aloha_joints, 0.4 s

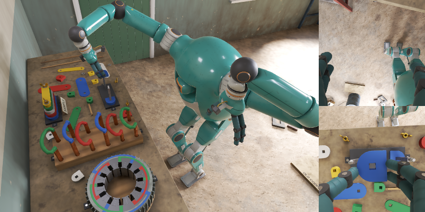R joints 139 80 -106 89 -55 98 131, 483 -305 162, -30 5 -95, 14 99 1, 43, tips 0 -30 145, 12 31 147, -12 31 146. L joints 128 121 -55 130 -47 114 -41, 269 357 271, 0 0 -100, 0 -100 0, 126, tips 0 75 145, 12 -74 147, -12 -74 147. Torso joints 370. Base. Camera 739 648 846, -40 -59 -70, -85 53 3
[2.229, 2.108, -0.969, 2.269, -0.820, 1.985, -0.708, 1.00, 0.000, 0.075, 0.145, 0.012, -0.074, 0.147, -0.012, -0.074, 0.147, 2.420, 1.393, -1.855, 1.555, -0.968, 1.712, 2.290, 0.34, 0.000, -0.030, 0.145, 0.012, 0.031, 0.147, -0.012, 0.031, 0.146, 0.370, 0.000, 0.000, 0.000]

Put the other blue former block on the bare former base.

[2.229, 2.108, -0.968, 2.269, -0.820, 1.985, -0.708, 1.00, 0.000, 0.075, 0.145, 0.012, -0.074, 0.147, -0.012, -0.074, 0.147, 2.411, 1.453, -1.857, 1.564, -0.997, 1.731, 2.242, 0.23, 0.000, -0.014, 0.141, 0.012, 0.017, 0.144, -0.012, 0.018, 0.143, 0.370, 0.000, 0.000, 0.000]
